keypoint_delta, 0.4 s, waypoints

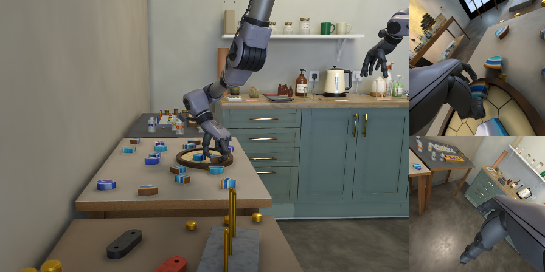R 662 73 1550, 0 100 0, -30 0 95, 96, tips 15 -12 123, 26 105 124, 5 106 125, -16 106 122, -40 102 103. L 41 356 1317, 0 100 0, -80 0 60, 19, tips 15 -23 108, 23 -70 109, 5 -44 63, -12 -42 56, -28 -40 51. Base. Camera 375, 0 20 98, 100 0 0

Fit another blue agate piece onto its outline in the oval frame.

R500500500 L500506500511500491488500509t501492498i500508497m500500500r500500500l500500500 B500500500
